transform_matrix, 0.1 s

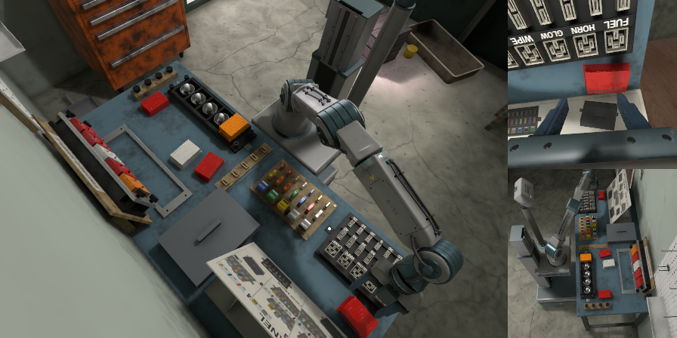R 451 562 100, 39 -4 -92, 7 100 -1, 72. Base. Camera 713 377 873, -36 -30 -88, -71 70 5
matrix: -0.918 0.066 0.391 0.451 0.055 0.998 -0.039 0.562 -0.393 -0.015 -0.919 0.100; gripper: 0.072
base: 0.000 0.000 0.000

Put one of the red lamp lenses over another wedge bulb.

matrix: -0.911 0.061 0.407 0.458 0.051 0.998 -0.035 0.590 -0.408 -0.011 -0.913 0.068
